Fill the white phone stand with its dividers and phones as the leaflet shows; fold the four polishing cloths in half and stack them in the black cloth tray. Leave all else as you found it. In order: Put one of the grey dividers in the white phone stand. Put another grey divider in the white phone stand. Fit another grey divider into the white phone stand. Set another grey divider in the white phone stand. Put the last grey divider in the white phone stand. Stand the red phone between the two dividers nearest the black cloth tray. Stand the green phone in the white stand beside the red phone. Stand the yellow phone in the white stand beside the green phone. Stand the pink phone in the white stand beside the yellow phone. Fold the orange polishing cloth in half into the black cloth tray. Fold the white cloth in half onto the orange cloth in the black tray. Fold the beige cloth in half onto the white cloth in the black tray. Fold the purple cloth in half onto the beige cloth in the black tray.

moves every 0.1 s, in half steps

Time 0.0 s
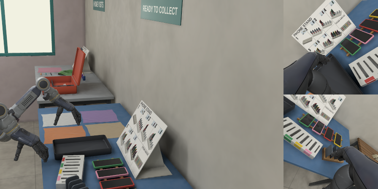C516 R390658546500600500599500514096t515488623i521606624m504606625r487607622l472604602e339646479 L408654634500600500401500485096t515512623i521394624m504394625r487393622l472396602e336656604

R499500501 L499500501
Rm500498500
Ri498500500m500481499r500489501l500498501
R497498500i496500500m500456485r500458494l502476507
Ri495500500m502445462r502437467l506446496
Rm502460457r503450448l507440468 L497498500
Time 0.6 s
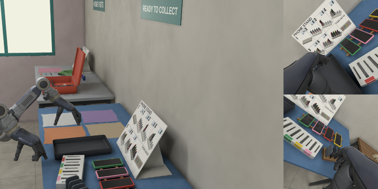C516 R390658546500600500599500514075t515488623i517605624m505552599r488549602l476562605e339647479 L409654634500600500401500485096t515512623i521394624m504394625r487393622l472396602e336656604

Ri498500500m502483470l505462455
Rl501489465
Rm500499494l500500486
Rt500501500i500499500m500500495r500501495l500501494
R501500501500498500500t500504501i500496501 L493500507500502500500
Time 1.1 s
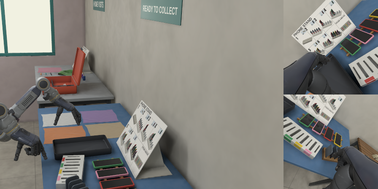C516 R390658546500600500599500515070t515489623i515604624m506543575r490540568l478538561e339646479 L408654634500600500401500485096t515512623i521394624m504394625r487393622l472396602e336656604

R510502502500496500500t500509502i500492502m500500497r500500498l501500498 L485498513500506500500
R518502502500494500500t500507502i500494502r500500499l501500499 L478498520500508500500
R525502501500492500500t500503501i500498501 L472500526500510500500
R531504501499490499500t500498500i500502500m500500501 L465500532500514500500
R537506502500488497500 L459498538500518500500
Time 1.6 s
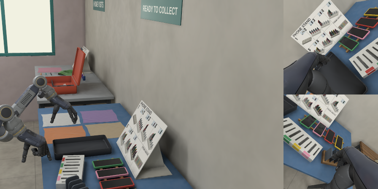C516 R397660546500600500598500522062t515494625i515599626m506543574r490540566l479539560e340646479 L401654640500600500400500496096t515512623i521394624m504394625r487393622l472396602e336657607

R544506503500486500500t500501500i500499500 L451496544500522500500
R549508504500484500500t500509502i500492502m500500498r500500498l500501498 L445496553500524500500
R551508502501484499500t500501500i500501500m501500500r500500499l500501500e516488499 L445498553500522500500e520496528
R548506502501484499500t500510502i500493501m500500499r500500499l500500499 L449496551500520500500e536460489
R547506501499484499500t500495498i500507498m500500501r500500501l500500501 L451494547500520500500e558404442
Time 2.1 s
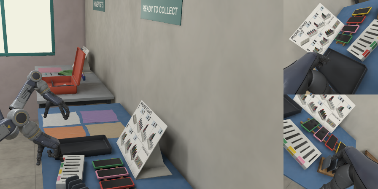C516 R411662547499600500593501536051t515501626i516591628m506543573r490540565l479539559e344643480 L388653654501600500401501516096t515512623i521394624m504394625r487393622l472396602e342655611

R552508501499484499500t500498498i500504498 L447498549500522500500e575354434
R559510503501482499500 L440500552500526503500e582332471
R558512504501482499500t500502499 L438500554500528503500e573342515
R552512504499484499500 L439498555501526501500e557364548
R542516505499488499500 L445496550501524501500e543388559
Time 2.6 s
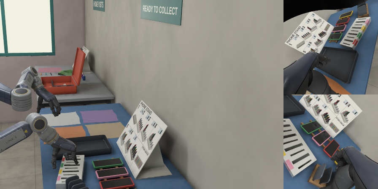C516 R425665547500600500587500550054t515499624i516593627m506543574r490540566l479539559e351639483 L374653667501600500407501537096t515512623i521394624m504394625r487393622l472396602e361616608

R531522504500490500500t500502500i500506498 L451496544501522501500e531412564
R520526504t500510501i500498500m500500499r500500499l500500499 L459496538501518501500e518438562
R511526503t499499500i499504498m500500501r499500500l500500501 L466498531501514501500e512454546
R504522504m500500501 L473498524501510501500e507468534
R501516504500500497500r500500501l500500501 L481498518501508501500e503476527
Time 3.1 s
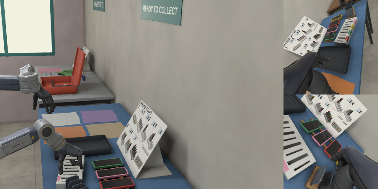C516 R431671548499600500584501554051t515501624i515592627m506543574r490540566l479539560e353641485 L363652676501600500414500551096t515512623i521394624m504394625r487393622l472396602e366599623

R500508503t500498500i500505498 L488500511
R500502500i500504498
Ri500504498 L497500500500500500500
Rt500509501i500501500m500500499r500500499l501500499
Rt501522500i501488501m500500497r500500497l501500497
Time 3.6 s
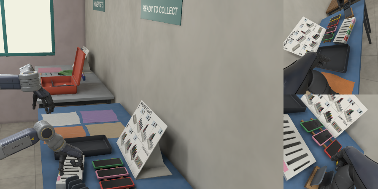C516 R432673549500600500584500554049t515504625i515592627m506543574r490540566l479539559e353642486 L362652677500600500415500553096t515512623i521394624m504394625r487393622l472396602e366597625

Rt502533498i502474501
R496498501t500491499i500510497m500500501r500500501l500500501
Ri499515497 L496500501
R497498500t499488501i499506498
R497498500t500509499i500484498
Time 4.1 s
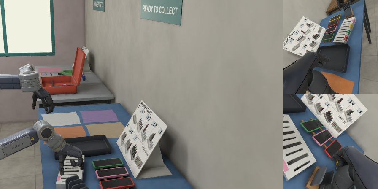C516 R431673549500600500584500554045t515506625i515588626m506543574r490540566l479539560e352642486 L362652678500600500415500552096t515512623i521394624m504394625r487393622l472396602e366598625

Rt500505499i500493499
Rt500491499i500509499
Rt500486500i500514500
Ri500509500
hold
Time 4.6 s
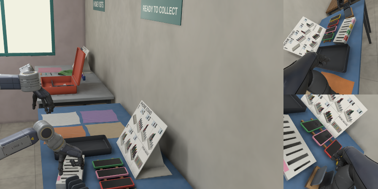C516 R431672549500600500584500554055t515499625i515594625m506543574r490540566l479539560e352642486 L362652678500600500415500552096t515512623i521394624m504394625r487393622l472396602e366598625

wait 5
L497500503500498500500
L499502511500490500500e501508504
L500508527501478501500e504528507
Re501502501 L501512545503464500500e505552517
L500512559503452497500e503570524
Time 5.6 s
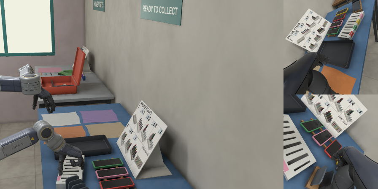C516 R431672549500600500584500554055t515499625i515594625m506543574r490540566l479539560e353642486 L362654683499600501407499538096t515512623i521394624m504394625r487393622l472396602e367604628

L498512569505444493500e499580525
L497510571505442490500e490588528
L495504569502444487500e484592530
L496500561501450483500e479588527
L496498549499458482500e475580523
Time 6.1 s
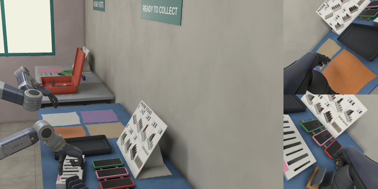C516 R431673549500600500584500554055t515499625i515594625m506543574r490540566l479539560e352642486 L362655702507600505401508487096t515512623i521394624m504394625r487393622l472396602e364627636

L497496538498468483500e476566519
L497496524499478487500e478546515
L498496513499488493500e487528506
Le494512503
hold
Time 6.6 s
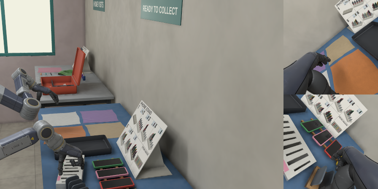C516 R431672549500600500584500554055t515499625i515594625m506543574r490540566l479539560e352642486 L362654708516599505406517469096t515512623i521394624m504394625r487393622l472396602e359638639

hold
R497508500
R497518500
R499524499
R499528499
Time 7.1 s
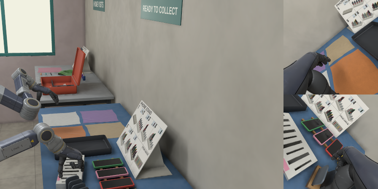C516 R431676549500600500584500554055t515499625i515594625m506543574r490540566l479539560e351644486 L362654708516599505406517469096t515512623i521394624m504394625r487393622l472396602e359638639

R497532500
R497530500
R499524499
R500518500
R500510500
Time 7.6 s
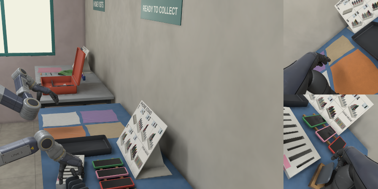C516 R431683549500600500584500554055t515499625i515594625m506543574r490540566l479539560e349647487 L362654708516599505406517469096t515512623i521394624m504394625r487393622l472396602e359638639

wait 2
R497498500
Rt500504500i500496500
Ri500495500
R500498500t500504500i500495500
Rt500504500i500495500
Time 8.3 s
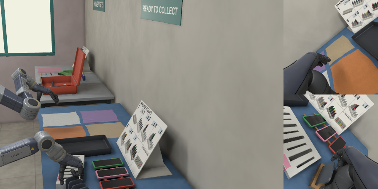C516 R431684549500600500584500554049t515503625i515590625m506543574r490540566l479539560e349647488 L362654708516599505406517469096t515512623i521394624m504394625r487393622l472396602e359638639

R500500500t500504500i500495500
Rt500504500i500495500
Rt500504500i500495500
Rt500504500i500495500
Ri500495500
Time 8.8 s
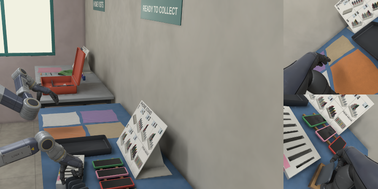C516 R432684549500600500584500554039t515508625i515582625m506543574r490540566l479539560e349647488 L362654708516599505406517469096t515512623i521394624m504394625r487393622l472396602e359638639

R497496500t500499500i499500500
R497488500t500505500i500494500m500500499r500500499l500500499
R499480499t500513499i501488499m500500497r500500497l500500497
R500470500t501518499i502483498l501500497e510482493
R499460501m500500497r500500497e515476492
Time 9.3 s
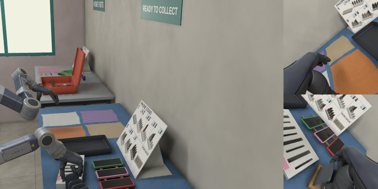C516 R432680549500600500584500554037t515510624i515580626m506544572r490540564l479539557e350645487 L362654708516599505406517469096t515512623i521394624m504394625r487393622l472396602e359638639

R497450500t501519498i502481497m500500497r500500497l501501498
R497446506m500500497r500500497l500500498
R493458531500504500500m500500497r500500497l500500498
R489472556500510500500m500500497r500500497l500500498
R487486569500512500500
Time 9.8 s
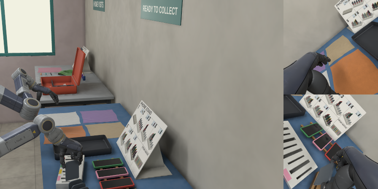C516 R430668557500600500587500550036t515510625i515580626m506544567r490540559l479540554e356641488 L362654708516599505406517469096t515512623i521394624m504394625r487393622l472396602e359638639

R485496573500514500500m500500497r500501498l500501498e534492534
R484500577500514500500e535492538
R484500577500514500500e535496544
R485500576500514500500m500501498r500501499l500501499e535496550
R484498574500514500500e533496554
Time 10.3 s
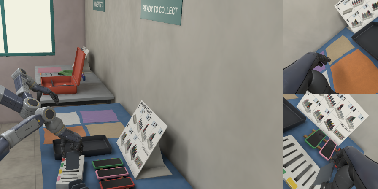C516 R426668578500600500593500538036t515510625i515580626m506544563r490541557l478541552e365639500 L362654708516599505406517469096t515512623i521394624m504394625r487393622l472396602e359638639

R484498574501512499500e533492557
R485498576501512499500r499501499
R485500576500514500500
R485500576500514500500
R484498574500514500500
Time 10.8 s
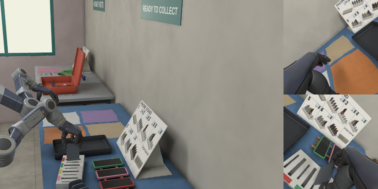C516 R423668599500600500597500525037t515510625i515580626m506545563r490542556l478542551e373637517 L362655708516599505406517469096t515512623i521394624m504394625r487393622l472396602e359638639

R484498574500514500500e519484572
R485498573500512497500e517482572
R485498570500512497500e511484571
R486498562500512500500
R488500555500510500500
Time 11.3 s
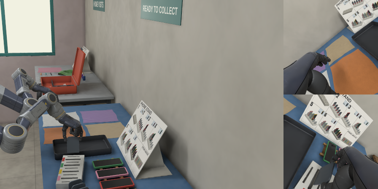C516 R419668618500600500599500513037t515510625i515580626m506545563r490542556l478542551e377633537 L362655708516599505406517469096t515512623i521394624m504394625r487393622l472396602e359638639

R491508541501506499500
R495516527501504499500
R497520511
R497518503
hold
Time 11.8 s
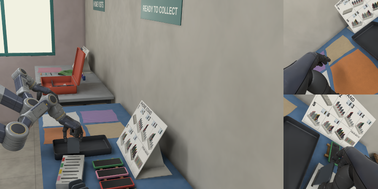C516 R418673623500600500599500511037t515510625i515580626m506545563r490542556l478542551e376634544 L362655708516599505406517469096t515512623i521394624m504394625r487393622l472396602e359638639

hold
R499500499
hold
hold
hold
R497498497
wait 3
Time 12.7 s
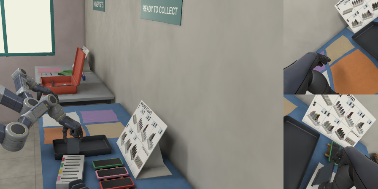C516 R418673623500600500599500511037t515510625i515580626m506545563r490542556l478542551e376634544 L362655708516599505406517469096t515512623i521394624m504394625r487393622l472396602e359638639

R500506497499502501500
R499512496497502500500
R497516497
R499514499
R499508499
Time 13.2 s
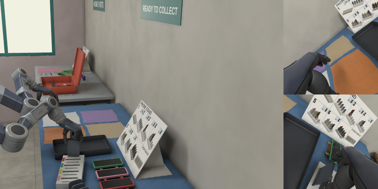C516 R418676623500600499599500510037t515510625i515580626m506545563r490542556l478542551e375636544 L362655708516599505406517469096t515512623i521394624m504394625r487393622l472396602e359638639

R499502499
hold
hold
R499502499
R497506500t502518498i501481497r500501499l500500499
R497508500
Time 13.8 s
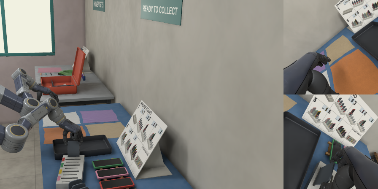C516 R418678623500600499599500510037t516510625i515580626m506545563r490542556l478542551e375636544 L362655708516599505406517469096t515512623i521394624m504394625r487393622l472396602e359638639

R497508500
R499510499
R499510499e501496501
R499508499
R499506499
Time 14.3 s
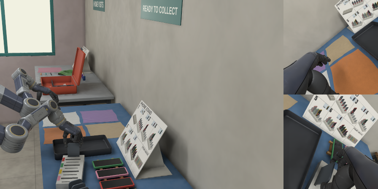C516 R418680623500600499599500510037t516510625i514580625m506545563r490543556l478542551e375636544 L362655708516599505406517469096t515512623i521394624m504394625r487393622l472396602e359638639

R499504499
hold
hold
R499504499
R499510499
R499512499
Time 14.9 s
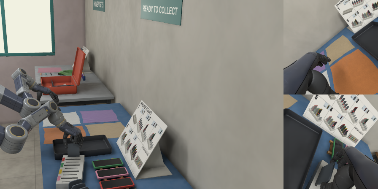C516 R419682623500600499599500510037t516510625i514580625m506545563r490543556l478542551e374637544 L362655708516599505406517469096t515512623i521394624m504394625r487393622l472396602e359638639

R499512499
R499512499t500518498
R497510500
hold
R497504497
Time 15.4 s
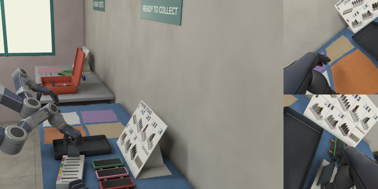C516 R419684623500600499599500510037t515510625i514580625m506545563r490543556l478542551e374638544 L362655708516599505406517469096t515512623i521394624m504394625r487393622l472396602e359638639

L499500499
hold
Rt500514499i502486498
Rt500505500i501495500
Rt500499500i500501500
Rt500498500i500502500
Rt500497500i500503500
Rt500496500i500504500
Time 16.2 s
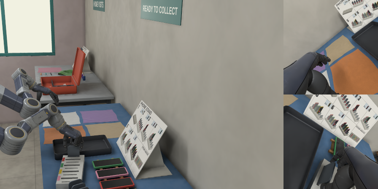C516 R418685623500600499600500510040t515508625i514583625m506545563r490543556l478542551e374639544 L363655708516599505406517469096t515512623i521394624m504394625r487393622l472396602e359638639

Rt500489500i500512500m500499505r500498504l501499504
Rt500492500m500498507r500499504l500499503
Rm500499508r500498507l501498505
Rm500500506l500499503
Rm500501504r500500504
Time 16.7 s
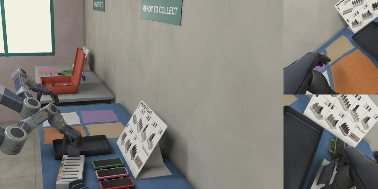C516 R418685623500600499599500510055t515499625i514594625m506543572r490540563l478539556e374639544 L362655708516599505406517469096t515512623i521394624m504394625r487393622l472396602e359638639

Rr500500502l500500502
Rm500500501r500500502
Rm500500501r500500502l501500502
hold
Rr500500501l501500501
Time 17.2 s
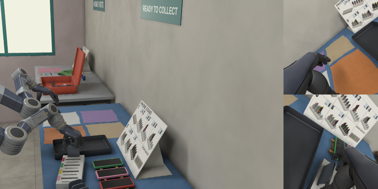C516 R418685623500600499599500510055t515499625i514594625m506544574r490541566l479539558e374638544 L362655708516599505406517469096t515512623i521394624m504394625r487393622l472396602e359638639

R499496499l500500501
R499486499
R499476499
R499466499
R497456497
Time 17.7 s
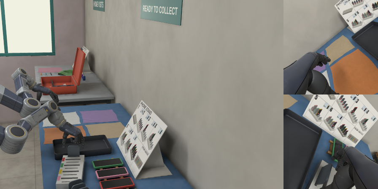C516 R419680623501600499599500510055t515499625i514594625m506544574r490540566l478539559e374637544 L362655708516599505406517469096t515512623i521394624m504394625r487393622l472396602e359638639

R499448493
R504448480500498500500e512478484
R508466452500492500500e511488452
R513484428500488500500
R517494417501488501500
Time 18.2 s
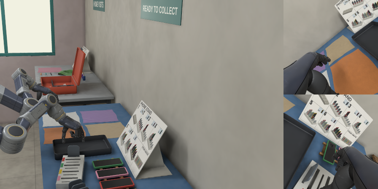C516 R421670614501600499599499515055t515499625i514594625m506544574r490540566l478539559e377634534 L362655708516599505406517469096t515512623i521394624m504394625r487393622l472396602e359638639

R515498416501486501500
R515500416499486501500e485512419
R517500417499486501500e482508421
R518498416500486500500e478506425
R515498416500486500500
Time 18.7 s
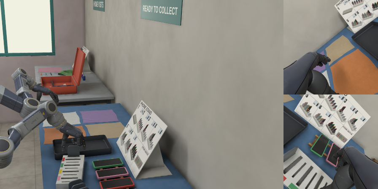C516 R426669591500600499596500528055t515499625i514594625m506544574r490540566l478539559e372638512 L362655708516599505406517469096t515512623i521394624m504394625r487393622l472396602e359638639

R515500416500486500500
R517500417500488500500
R517498417500488500500e467502443
R517498417501486501500e466500445
R515498416501486501500e465500450
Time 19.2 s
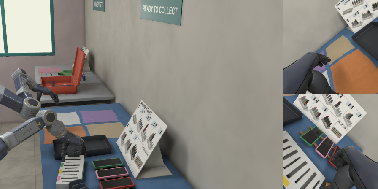C516 R430669568500600500591500540055t515499625i514594625m506544574r490540566l478539559e363639495 L362655708516599505406517469096t515512623i521394624m504394625r487393622l472396602e359638639

R515500416500486500500e468500456
R517500417500486500500e471498462
R516500420500486500500e473496468
R516508426500488500500
R511522438500490500500
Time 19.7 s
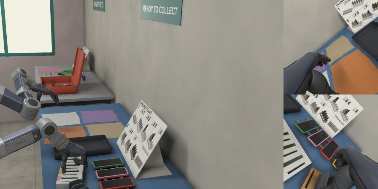C516 R435670546500600500586500552055t515499625i514594625m506544574r490540566l478539559e354639485 L362654708516599505406517469096t515512623i521394624m504394625r487393622l472396602e359638639

R504540466
R499548490
R497546500
R499536501
R499524501
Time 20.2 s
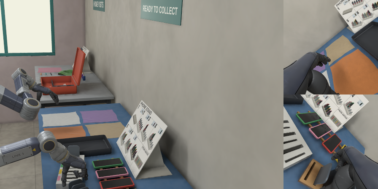C516 R436682541500600500584500554055t515499625i514594625m506544574r490540566l478539559e350645486 L362655708516599505406517469096t515512623i521394624m504394625r487393622l472396602e359638639

R497516500
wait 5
R499500501
hold
R499498501
R499498501
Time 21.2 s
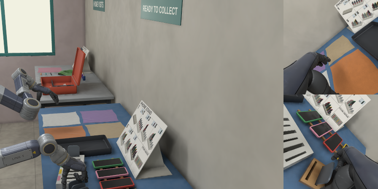C516 R436684541500600500584500554055t515499625i514594625m506544574r490540566l478539559e350646487 L362655708516599505406517469096t515512623i521394624m504394625r487393622l472396602e359638639

hold
Rt500501500i501499500
Rt500504500i501496500
Ri500496500
Rt500504500i500496500
Rt500504500i500495500
hold
Rt500504500i500495500
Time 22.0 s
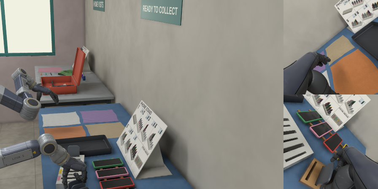C516 R436684542500600500584500554044t515505625i515586625m506544574r490540566l478539559e350646487 L362655708516599505406517469096t515512623i521394624m504394625r487393622l472396602e359638639

Rt500503500i500495500
Rt500503500i500495500
Rt500503500i500495500
Rt500503500i500495500
Rt500500499i500499500
Rt500507500i500493500m500500499r500500499l501500499
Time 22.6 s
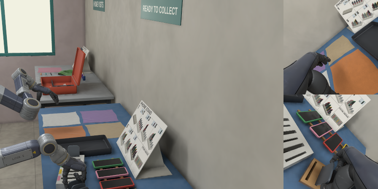C516 R436684542500600500584500554039t515508624i515581626m506544574r490540566l478539559e350646487 L362655708516599505406517469096t515512623i521394624m504394625r487393622l472396602e359638639

Rt501514499i501487498m500500497r500500497l501500497
Rt501518499i502483498
Rm500500497r500500497l501500497
Rt501519498i502482497m500500497r500500497l500500498
Ri501482497m500500497l500500498
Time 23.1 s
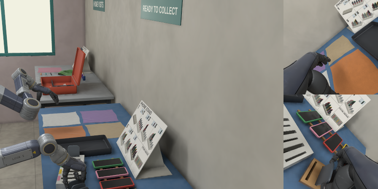C516 R436684542500600500584500554036t515510624i516579626m506544570r490540562l479540555e350646487 L362655708516599505406517469096t515512623i521394624m504394625r487393622l472396602e359638639

Rm500500497r500500497l500500498
hold
R497492500m500500497r500501497l500501498e504490496
R497484500
R499474499m500500497r500501498l500501498
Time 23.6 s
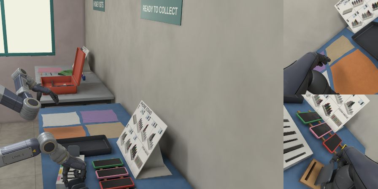C516 R436682541500600500584500554036t515510624i515579625m506544565r490541558l478541552e350645486 L362655708516599505406517469096t515512623i521394624m504394625r487393622l472396602e359638639

R500464500
R498454504
R497448508m500501498r499501499l500501499
R492456527500506500500
R485472552500512500500e522486510
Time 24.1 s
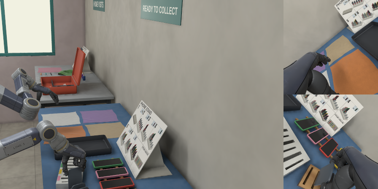C516 R435670546500600500586500551037t515510624i515579625m506545562r490542556l478542551e354640485 L362655708516599505406517469096t515512623i521394624m504394625r487393622l472396602e359638639

R480486570500512500500r500501499
R480494576500514500500
R481498577500516500500
R480500576500516500500
R478500577500514500500e532496541
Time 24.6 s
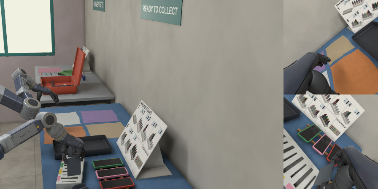C516 R430669566500600500592500538037t515510624i515579625m506545562r490543556l478542551e361640494 L362655708516599505406517469096t515512623i521394624m504394625r487393622l472396602e359638639

R478500577500514500500e533492545
R480498576500516500500e534494553
R481498577500516500500e533496557
R481498577500514500500e531494561
R480498576500514497500e528492564
